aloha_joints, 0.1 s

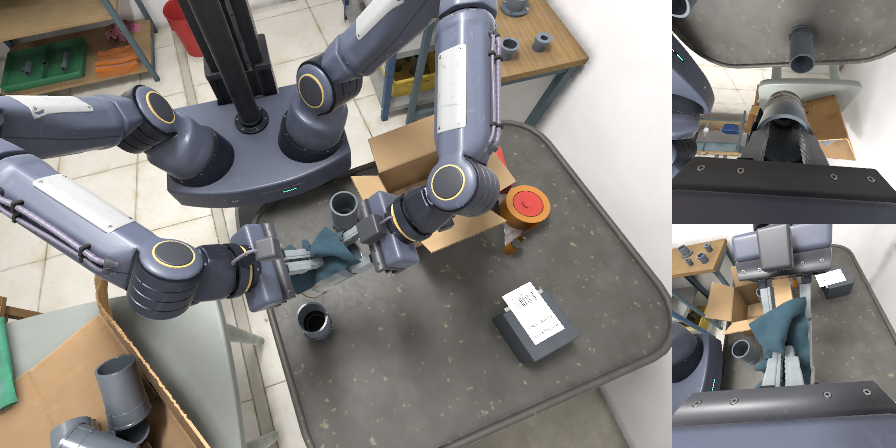R joints -1 40 36 84 5 58 115, 452 93 347, -16 70 -70, 99 12 -11, 3. L joints 35 22 40 96 11 65 -94, 454 144 326, 1 -70 -72, 100 -1 3, 38. Torso joints 489. Base. Camera 630 118 867, -40 4 -91, 22 97 -5
[0.617, 0.390, 0.693, 1.677, 0.191, 1.138, -1.641, 0.35, -0.023, 0.695, 0.629, 1.462, 0.088, 1.014, 2.005, 0.03, 0.489, 0.000, 0.000, 0.000]

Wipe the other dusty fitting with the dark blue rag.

[0.715, 0.425, 0.842, 1.682, 0.134, 1.135, -2.120, 0.47, -0.032, 0.739, 0.624, 1.406, 0.086, 1.070, 2.000, 0.00, 0.488, 0.000, 0.000, 0.000]
